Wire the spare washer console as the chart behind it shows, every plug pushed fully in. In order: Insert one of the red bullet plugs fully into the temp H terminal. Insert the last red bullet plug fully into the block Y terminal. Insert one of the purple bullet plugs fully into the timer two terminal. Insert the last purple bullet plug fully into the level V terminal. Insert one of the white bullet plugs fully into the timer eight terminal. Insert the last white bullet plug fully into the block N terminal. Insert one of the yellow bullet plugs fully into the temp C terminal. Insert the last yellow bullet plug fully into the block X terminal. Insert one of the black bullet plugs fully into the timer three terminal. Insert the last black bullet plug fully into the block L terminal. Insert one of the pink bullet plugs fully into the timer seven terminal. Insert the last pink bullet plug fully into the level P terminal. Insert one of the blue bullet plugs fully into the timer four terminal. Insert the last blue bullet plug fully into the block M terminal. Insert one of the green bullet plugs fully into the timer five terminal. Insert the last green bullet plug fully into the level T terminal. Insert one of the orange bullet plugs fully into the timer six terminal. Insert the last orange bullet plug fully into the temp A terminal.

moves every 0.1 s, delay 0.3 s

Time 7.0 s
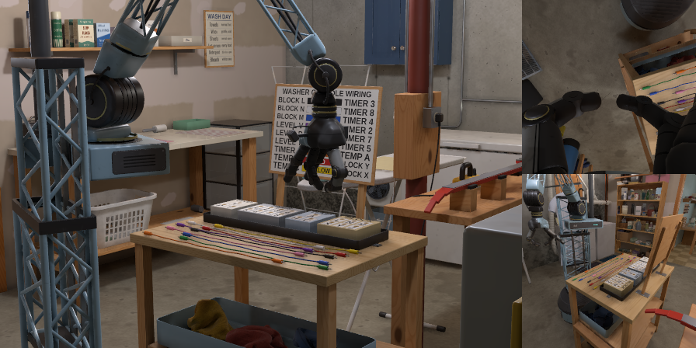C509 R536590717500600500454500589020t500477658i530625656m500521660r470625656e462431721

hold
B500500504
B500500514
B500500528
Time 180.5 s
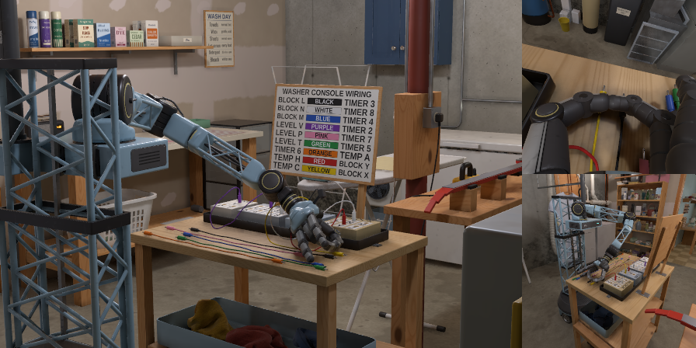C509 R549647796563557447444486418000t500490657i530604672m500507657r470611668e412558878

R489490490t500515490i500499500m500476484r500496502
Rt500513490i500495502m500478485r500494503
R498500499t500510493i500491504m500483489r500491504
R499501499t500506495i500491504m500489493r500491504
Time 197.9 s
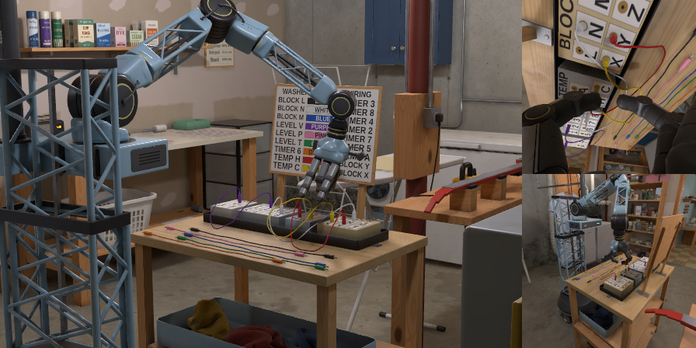C509 R543614846482598509457500410020t500477658i530625657m500521660r470618663e461481847

R445502518498503501500
R446503518498503501500r500503497
R446504517498503501500
R446504518498504501500
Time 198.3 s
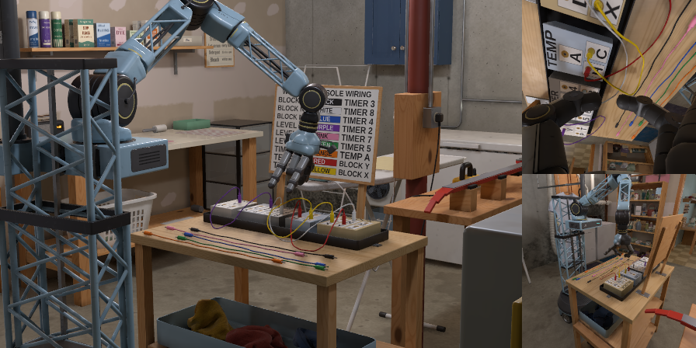C509 R522611853482598509453499412020t500477658i530625657m500521660r470623659e443472851

R446505518499504501500
R446505518499503501500
R446504517499503501500
R445505517498503500500e457495504
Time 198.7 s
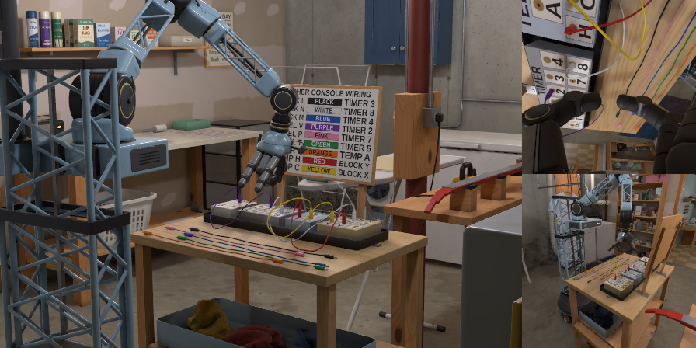C509 R500612860482598507449497414020t500477658i530625657m500521660r470622659e427467854

R446506518498504500500
R447510518499504500500
R449515517499504501500
R452523515499503501500
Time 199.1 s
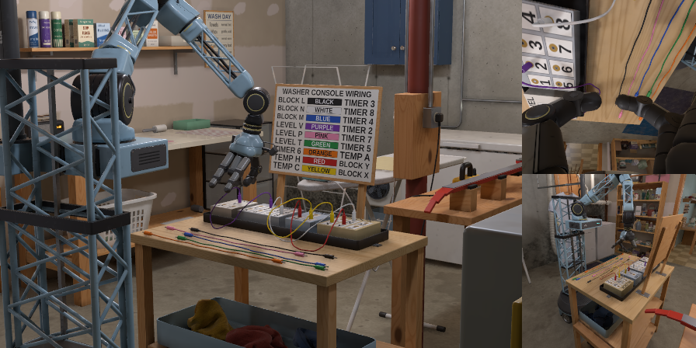C509 R479614867482598507445495417020t500477658i530625657m500521660r470622659e411463855

R455530515499503501500
R461535513499503501500
R467535510499503500500
R474531508499503500500e486521513
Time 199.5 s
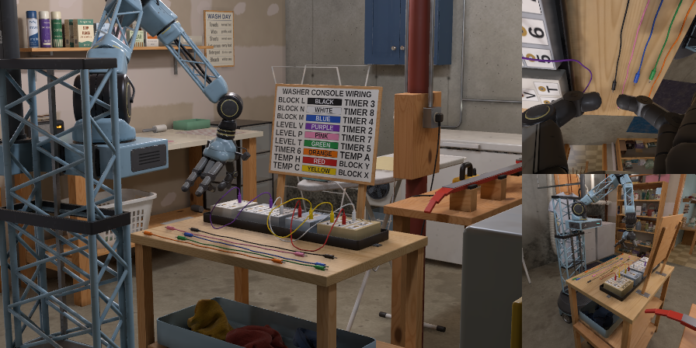C509 R458620874482598506440493420020t500477658i530625657m500521660r470622659e397464857

R479525507
R487517505500502501500
R492511503
R497505501500500500500
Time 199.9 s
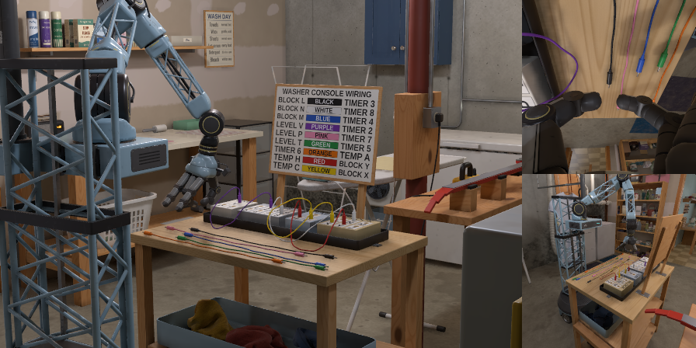C509 R444634879482598505437492423020t500477658i530625657m500521660r470622659e391472862

hold
hold
hold
hold
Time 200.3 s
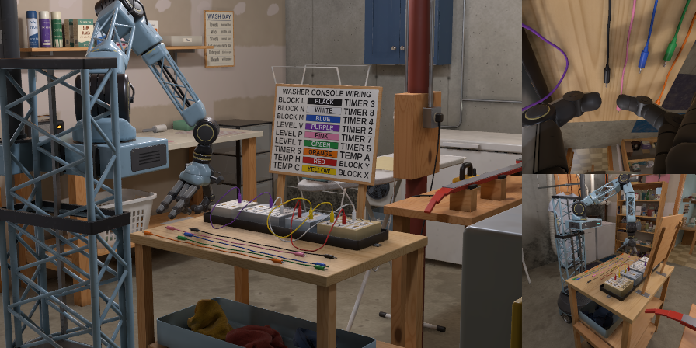C509 R440639880481598505436491424020t500477658i530625657m500521660r470622659e389475864

hold
R502504499503501503500
R504508497505503507500
R506511495508504511500
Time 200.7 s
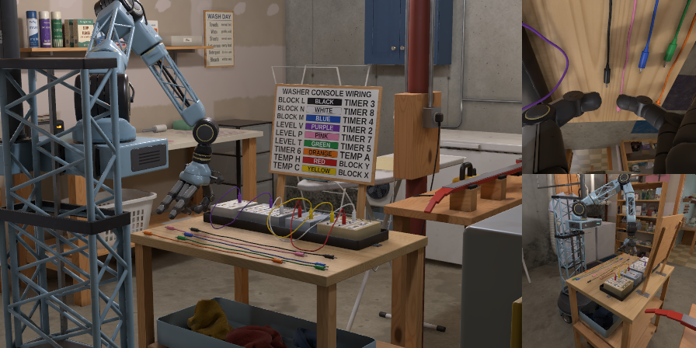C509 R440639880481598504436491424020t500477658i530625657m500521660r470622659e389475864

R505511496510505514500
R504511496511505515500
R504511496511505515500
R504511497511505515500
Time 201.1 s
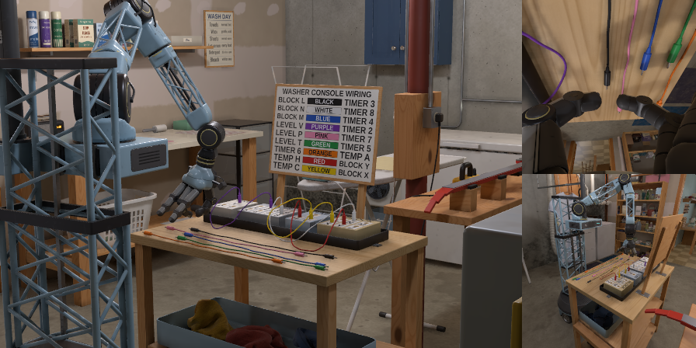C509 R441641880474596511434491425020t500477658i530625657m500521660r470622659e399477865

R503512497511505515500e552524500
R503512498510505513500e544526500
R502512498508504510500
R501511499505502506500
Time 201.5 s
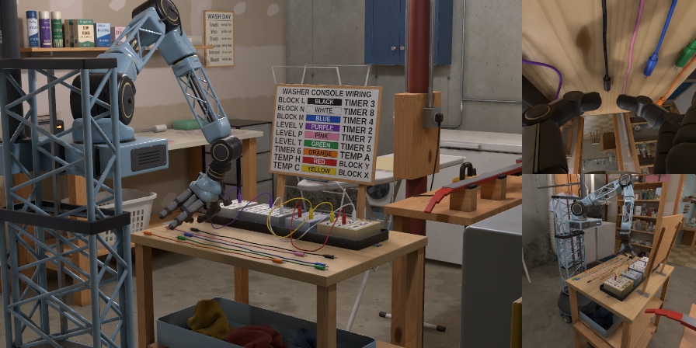C509 R442646879457587527431488428020t500477658i530625657m500521660r470622659e420482865

R500510499t500502499m500499500r500503498
R499509500t500505499m500495500
R500506500t500505500
R500505499m500495500
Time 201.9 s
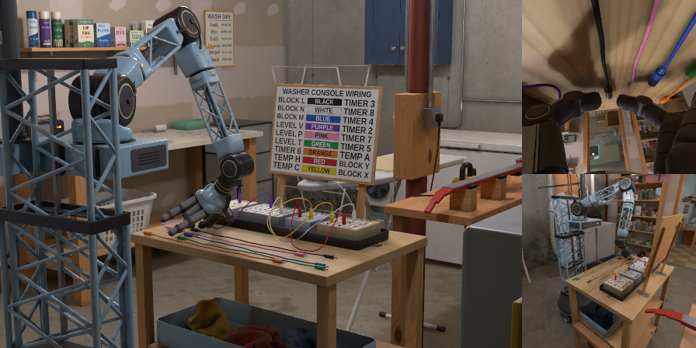C509 R443650878448577538429486431020t500477658i530625657m500521660r470622659e434491865

Rm500495500
Rt500502501m500495500
Rm500495500
Rt500503501m500495500
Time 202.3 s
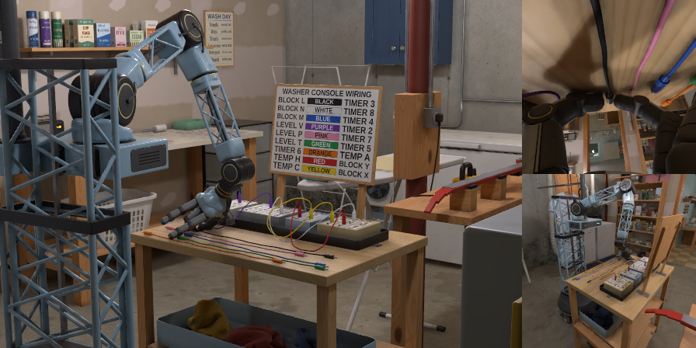C509 R443652879448576539430487430011t500482657i530625657m500516660r470624657e435493866

Rm500501500
Rt500506498i500497503m500487493r500497503
Rt500514492i500494506m500475482r500493506
Rt500520487i500493506m500466473r500493506
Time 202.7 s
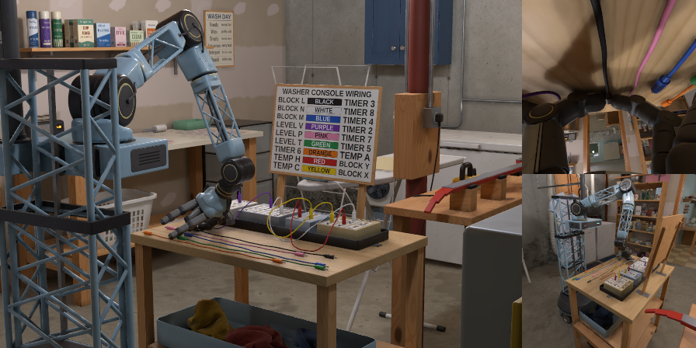C509 R443652879448576539429487430006t500483657i530625656m500512660r470625657e435493866

Ri500492507m500466473r500492506
R499502499r500492506
R499500499t500521486i500493506m500465472r500492506
R500495499i500490508r500492505
